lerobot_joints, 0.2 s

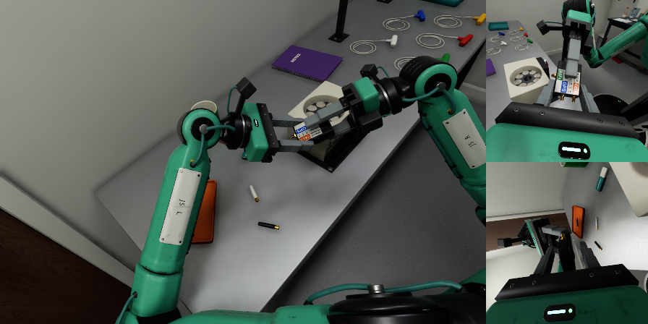R joints 43 -11 -40 102 -116 78 60, 462 251 195, -11 92 -37, 15 -36 -92, 52. L joints 11 56 10 122 -62 76 -49, 459 278 191, 18 -91 -38, -98 -16 -10, 49. Torso joints 474. Camera 65 348 616, 62 9 -78, -1 -99 -13
{"right_j1.pos": 42.6, "right_j2.pos": -11.2, "right_j3.pos": -39.7, "right_j4.pos": 102.5, "right_j5.pos": -116.1, "right_j6.pos": 77.9, "right_j7.pos": 60.1, "right_grip.pos": 48, "left_j1.pos": 10.9, "left_j2.pos": 55.5, "left_j3.pos": 9.7, "left_j4.pos": 122.0, "left_j5.pos": -61.9, "left_j6.pos": 75.9, "left_j7.pos": -48.6, "left_grip.pos": 45, "t1.pos": 474.2}

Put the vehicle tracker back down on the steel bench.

{"right_j1.pos": 42.6, "right_j2.pos": -10.8, "right_j3.pos": -39.3, "right_j4.pos": 102.9, "right_j5.pos": -115.7, "right_j6.pos": 78.2, "right_j7.pos": 60.2, "right_grip.pos": 49, "left_j1.pos": 10.9, "left_j2.pos": 55.5, "left_j3.pos": 9.7, "left_j4.pos": 122.1, "left_j5.pos": -61.9, "left_j6.pos": 75.9, "left_j7.pos": -48.6, "left_grip.pos": 36, "t1.pos": 474.2}
